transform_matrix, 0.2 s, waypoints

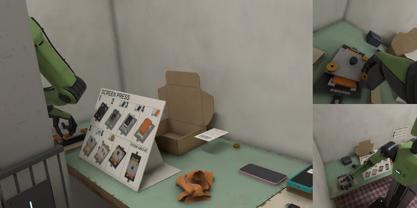R 296 -465 54, -1 -2 -100, -47 -88 2, 26, tips 15 26 124, 24 67 126, 7 67 125, -10 40 64. Base. Camera -927 370 528, 61 -75 -26, -79 -60 -10
matrix: 0.881 -0.473 -0.007 0.296 -0.473 -0.881 -0.016 -0.465 0.001 0.017 -1.000 0.054; gripper: 0.026; thumb: 0.015 0.026 0.124; index: 0.024 0.067 0.126; middle: 0.007 0.067 0.125; ring: -0.010 0.040 0.064
base: 0.000 0.000 0.000

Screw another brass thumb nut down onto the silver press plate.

matrix: 1.000 0.022 0.002 0.295 0.022 -1.000 0.014 -0.464 0.002 -0.014 -1.000 0.053; gripper: 0.027; middle: 0.006 0.067 0.125; ring: -0.010 0.040 0.066
